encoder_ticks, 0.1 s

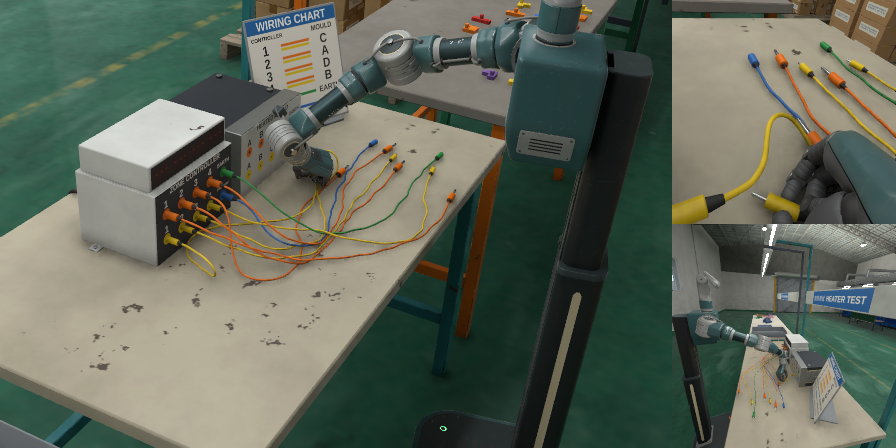R joints 72 17 -116 52 -103 97 18, 563 -248 845, 24 -38 -89, -84 -55 1, 0, tips 18 35 105, 19 57 106, 7 43 72, -10 40 64, -21 39 57. Torso joints 801. Base. Camera 107 1688 1948, 16 -83 -53, -97 -24 7
2873,2241,725,2639,875,3147,2254,0,18,35,105,19,57,106,7,43,72,-10,40,64,-21,39,57,801,0,0,2048

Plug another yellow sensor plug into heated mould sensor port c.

2882,2249,726,2661,875,3154,2265,0,19,48,98,22,44,99,7,43,69,-10,40,61,-20,39,54,801,0,0,2048
